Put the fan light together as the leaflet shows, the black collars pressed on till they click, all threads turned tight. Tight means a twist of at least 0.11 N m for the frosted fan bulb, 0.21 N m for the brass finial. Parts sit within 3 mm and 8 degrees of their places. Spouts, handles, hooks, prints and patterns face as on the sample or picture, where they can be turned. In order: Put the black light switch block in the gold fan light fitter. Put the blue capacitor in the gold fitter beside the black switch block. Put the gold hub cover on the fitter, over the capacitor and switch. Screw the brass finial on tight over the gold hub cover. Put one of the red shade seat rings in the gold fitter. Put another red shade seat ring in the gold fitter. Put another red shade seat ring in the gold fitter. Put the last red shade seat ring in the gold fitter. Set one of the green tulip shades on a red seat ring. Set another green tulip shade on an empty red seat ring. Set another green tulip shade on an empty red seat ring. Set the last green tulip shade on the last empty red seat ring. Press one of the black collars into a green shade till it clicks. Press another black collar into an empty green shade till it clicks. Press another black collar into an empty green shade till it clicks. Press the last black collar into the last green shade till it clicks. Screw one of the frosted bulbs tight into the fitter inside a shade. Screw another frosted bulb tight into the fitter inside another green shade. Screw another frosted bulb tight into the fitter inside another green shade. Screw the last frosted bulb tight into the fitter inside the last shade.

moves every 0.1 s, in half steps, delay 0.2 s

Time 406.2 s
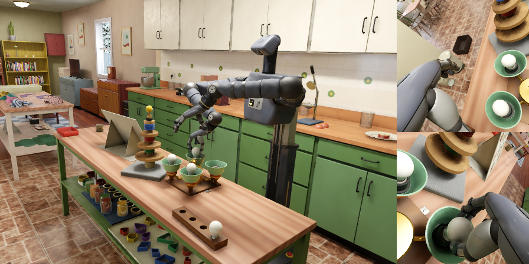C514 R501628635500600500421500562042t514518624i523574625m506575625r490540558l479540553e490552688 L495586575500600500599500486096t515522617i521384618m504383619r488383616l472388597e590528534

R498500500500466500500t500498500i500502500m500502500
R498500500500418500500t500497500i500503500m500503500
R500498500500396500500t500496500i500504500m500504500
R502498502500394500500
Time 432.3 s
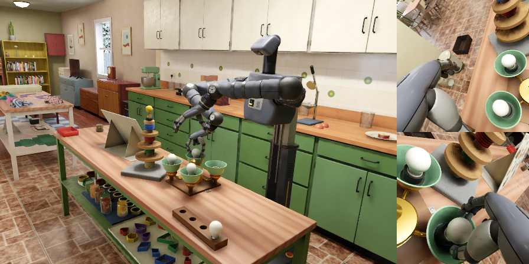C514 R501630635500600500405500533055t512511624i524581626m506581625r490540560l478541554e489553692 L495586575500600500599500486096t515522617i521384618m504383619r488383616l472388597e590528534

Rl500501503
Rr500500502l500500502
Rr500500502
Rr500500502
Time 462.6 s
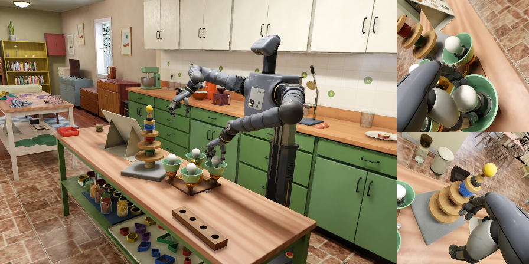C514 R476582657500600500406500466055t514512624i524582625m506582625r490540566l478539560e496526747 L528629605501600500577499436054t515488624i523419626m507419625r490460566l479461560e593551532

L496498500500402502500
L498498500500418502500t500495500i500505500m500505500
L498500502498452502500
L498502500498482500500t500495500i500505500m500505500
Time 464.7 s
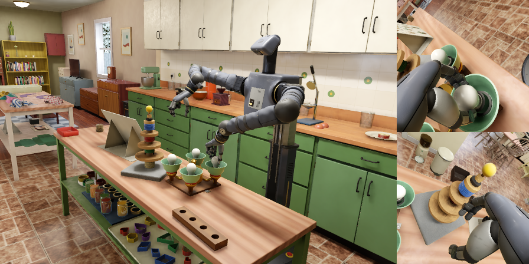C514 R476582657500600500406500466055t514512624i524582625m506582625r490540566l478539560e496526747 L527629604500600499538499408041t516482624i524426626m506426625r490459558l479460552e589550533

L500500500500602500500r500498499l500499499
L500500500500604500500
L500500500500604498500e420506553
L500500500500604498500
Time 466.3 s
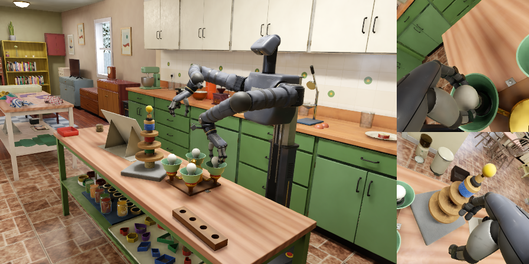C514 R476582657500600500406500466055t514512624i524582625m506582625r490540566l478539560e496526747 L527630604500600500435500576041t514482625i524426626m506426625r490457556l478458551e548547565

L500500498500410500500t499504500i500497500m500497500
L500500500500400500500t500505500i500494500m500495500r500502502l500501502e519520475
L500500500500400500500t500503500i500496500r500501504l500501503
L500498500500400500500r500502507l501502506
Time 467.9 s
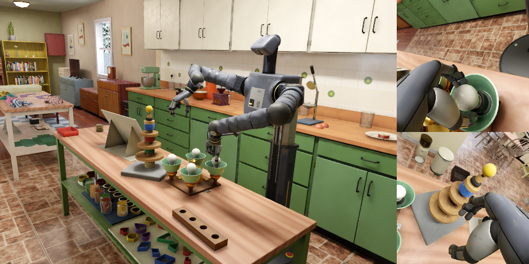C514 R476582657500600500406500466055t514512624i524582625m506582625r490540566l478539560e496526747 L527630604501600500505500400052t515487625i524420626m506420625r490460566l479461559e583553536

Lt500496500i500506500m500505500
L500500500t500499500i499502500m500501500
Lt500494499i499503499m500501499l500499499
L500500498500524500500t500488498i499505499m500504499r500500497l501500498
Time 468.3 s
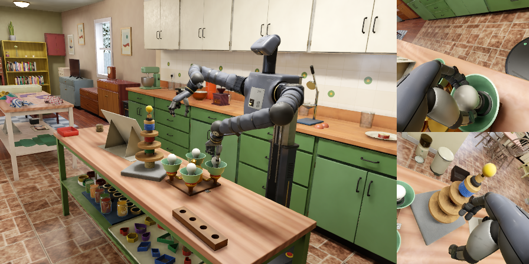C514 R476582657500600500406500466055t514512624i524582625m506582625r490540566l478539560e496526747 L527630605500600500511500401043t515484625i524426626m506426626r490460566l479461560e585553535

L500502498500562500500t501483497i499509498m500507498l501500497e457508522
L500500500500588500500t501483497i499510498m500508498r500500497l501500497
L500500502500596500500t501483497i499512498m500510498r500500497
L500500500500596500500r500500497l501499498e430504547
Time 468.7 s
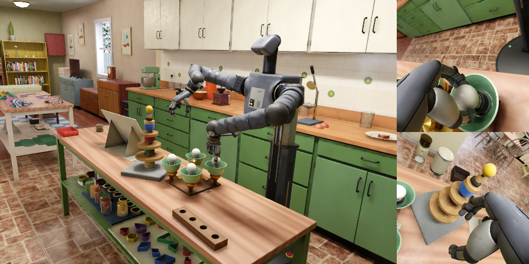C514 R476582657500600500406500466055t514512624i524582625m506582625r490540566l478539560e496526747 L527630604500600500482500402041t515481624i524426626m506426625r490460563l479461557e581554537

L500500500498596500500r500500497l500500498
L500500500498596500500t501482496r500500497l500500498e432494555
L500500500498596500500
L500500500500596500500i499510498r500499498l500499498e444488554
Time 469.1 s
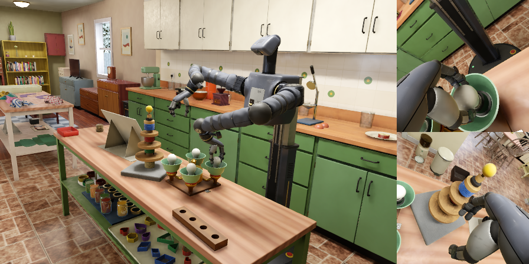C514 R476582657500600500406500466055t514512624i524582625m506582625r490540566l478539560e496526747 L527630604500600500422500438040t515482625i524427626m506427626r490460560l479461554e566556547

L500500500500596500500
L500500500498596500500
L500500500498596500500r499499499l500499499e468482539
L498500500500596500500
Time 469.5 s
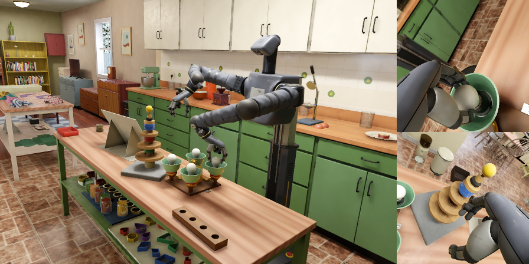C514 R476582657500600500406500466055t514512624i524582625m506582625r490540566l478539560e496526747 L527630604500600501400500504040t516482624i524427626m506427626r490460558l479460552e555554557

L498500498500596500500t499483497
L498498498500574502500t498492499i499505499m500504499e487476517
L498498500500540502500t497501500i500499500m501500500r501500500l500501500
L500498502500488500500t496503500i500498500m501499500
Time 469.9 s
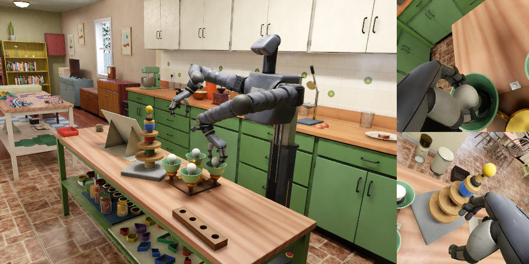C514 R476582657500600500406500466055t514512624i524582625m506582625r490540566l478539560e496526747 L527630604500600500425500566039t521480624i524427626m506427626r490459557l478459552e549551564

L502498502500436500500t496504500i500497500m501498500
L502498502500430500500t498504500i500497500m500497499
L500500500500458500500t499506500i500493500m500494499r500501502l501500502
L500500500500484500500t498503500i500495500r499501504l501501505
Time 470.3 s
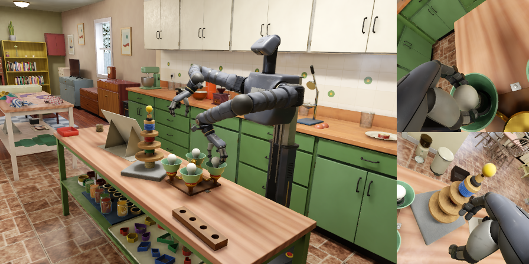C514 R476582657500600500406500466055t514512624i524582625m506582625r490540566l478539560e496526747 L527630604500600500414500551046t518484624i524424626m507424626r491459557l478460552e549550564

hold
Lr500500506
Lt499494500i500505500m500505500r500500506l500500504
Lr500500504
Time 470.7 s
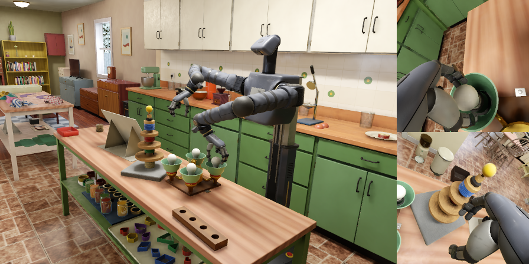C514 R476582657500600500406500466055t514512624i524582625m506582625r490540566l478539560e496526747 L527630604500600500408500540055t516488624i524418626m507418625r490460561l479461556e550552563

Li500505500m500505500
Lt500496500i500506500m500505500
Lt500496500i500506500m500505500
L500500500t500499500i500502500m500501500
Lt500493499i499504499m500503499r500500499l501500499
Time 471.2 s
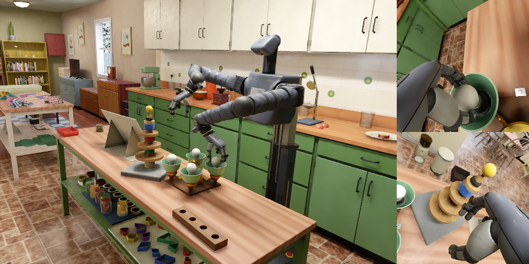C514 R476582657500600500406500466055t514512624i524582625m506582625r490540566l478539560e496526747 L527630604500600500408500540043t515483625i524425626m507424626r490460566l478461560e550552563

Lt501486497i499507498m500506498r500500497l501500497
L500500500500502500500t501482496i499509498m499508497
L500500500500510500500r500500497l501500497
L500498500500520500500t501483497i499510498m500509498r500500497
L500498500500524500500r500500497l500500498
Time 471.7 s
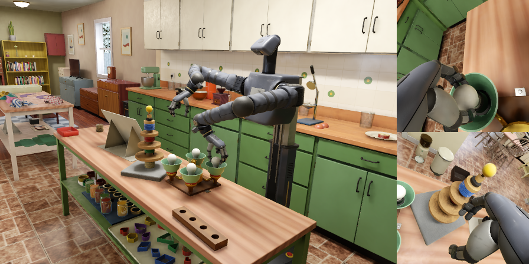C514 R476582657500600500406500466055t514512624i524582625m506582625r490540566l478539560e496526747 L527630604500600500409500542040t515481624i524426625m506426625r490460563l479461557e550552563

L500498500500524500500r500500497l500500498e494488506
L500498498500524500500t497483496r500500497l500500498
L498498498500526500500t494483496l500499498
L498498498500526500500
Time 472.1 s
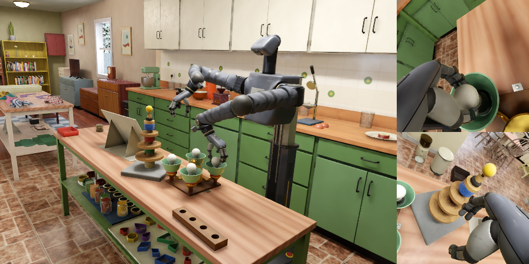C514 R476582657500600500406500466055t514512624i524582625m506582625r490540566l478539560e496526747 L528630605500600500417500556040t520481624i523426625m506427625r490460560l479460554e549551564

L500498500500524500500t492483496r500499499l500499498
hold
L500498502498506500500t490484496r500499499l500499499
hold
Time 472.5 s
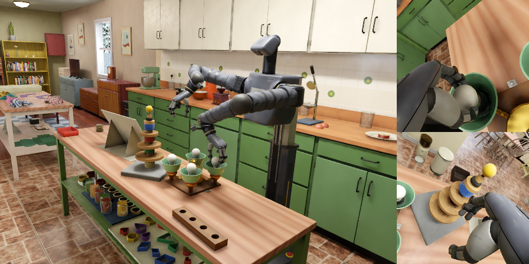C514 R476582657500600500406500466055t514512624i524582625m506582625r490540566l478539560e496526747 L527630604500600501427500568039t521480624i524426625m505426625r491460558l479459552e549550565

Lt489484496r499499499
Lt492489498i500507499m501506498
L502496502t498497500i500502500m500502500r500500501
Lt500501500i500499500m500499500r501501501
Lt500502500i500498500m500498500
Lt500503500i500497500m500497500
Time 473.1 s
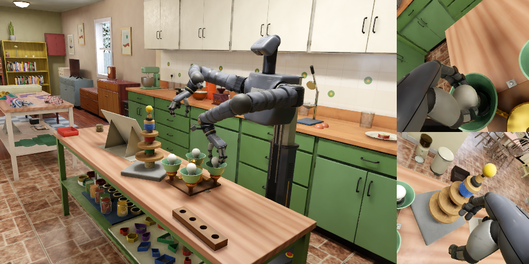C514 R476582657500600500406500466055t514512624i524582625m506582625r490540566l478539560e496526747 L527630604500600500427500569040t520481624i524426625m506426626r490459557l478458551e548550565

Lt499504500i500496500m500495500
Lt497505500i500495500m500495500r499500503l500500503
Lt496503500m501497500r499501504l500501504
Lt496502500r499500506l501502506
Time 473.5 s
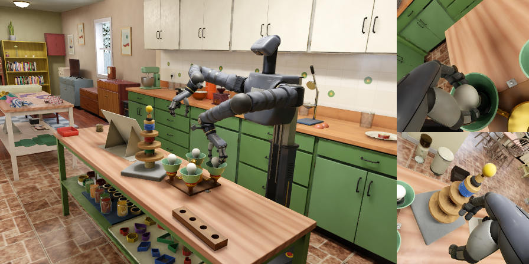C514 R476582657500600500406500466055t514512624i524582625m506582625r490540566l478539560e496526747 L527630605500600500428500569047t520484624i524422626m505422626r491460558l478458551e548550565

hold
Lr500499503l500500502
Lt499500500r500500502l500500502
L500496500
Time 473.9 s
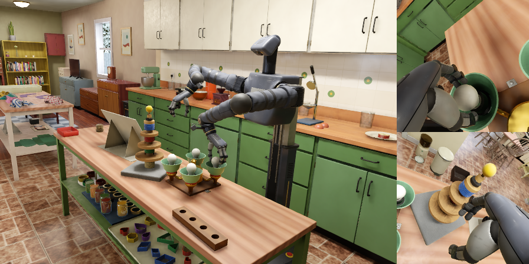C514 R476582657500600500406500466055t514512624i524582625m506582625r490540566l478539560e496526747 L527630604500600500428500569054t516488625i524419626m506419626r490460564l479460557e548550565

L500484500r500500501
L500472498t500505500i500495500m500495500
L500464500t500513500i500487500m500487500
L506458500e504470492
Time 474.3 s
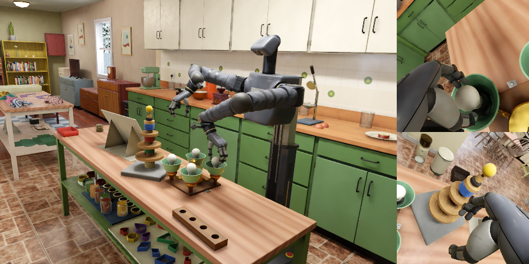C514 R476582657500600500406500466055t514512624i524582625m506582625r490540566l478539560e496526747 L527628604500600500428500569055t515488625i524418626m506419626r490460566l479460559e548549565

L522446495e511450484
L544438490e519432477
L567438485e531436467
L583442479e542450456
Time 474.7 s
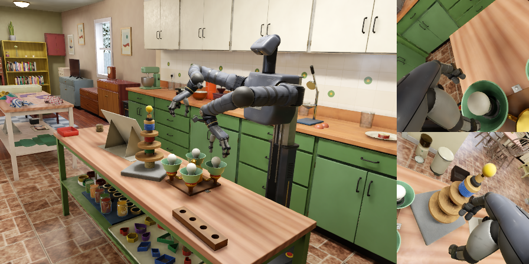C514 R476582657500600500406500466055t514512624i524582625m506582625r490540566l478539560e496526747 L530617604500600500428500569079t515500625i524406626m506406626r490460566l479460559e550542563

L591450472e552462448
L593458468e556470448
L587466471e554476454
L575472473
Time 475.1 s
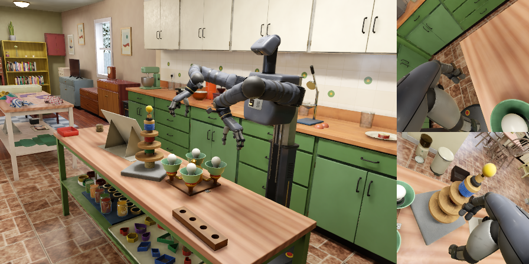C514 R476582657500600500406500466055t514512624i524582625m506582625r490540566l478539560e496526747 L548606599499600500428500569080t515501624i524406626m506406626r490460566l479460559e558530554

L553480482
L534486489
L516494495
hold
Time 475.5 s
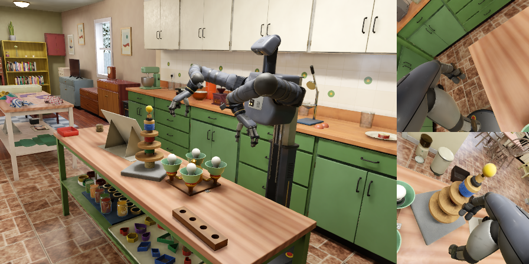C514 R476582657500600500406500466055t514512624i524582625m506582625r490540566l478539560e496526747 L562600594499600500428500569080t515501624i524406626m506406626r490460566l479460559e569526546

hold
hold
hold
hold
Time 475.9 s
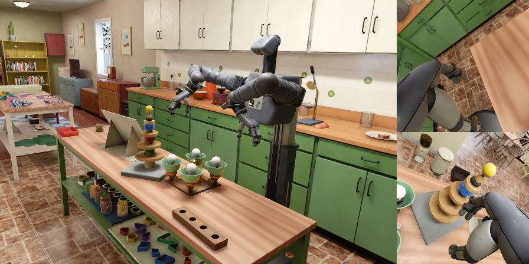C514 R476582657500600500406500466055t514512624i524582625m506582625r490540566l478539560e496526747 L563600594500600500428500569080t515501624i524406626m506406626r490460566l479460559e570526545

hold
hold
hold
hold
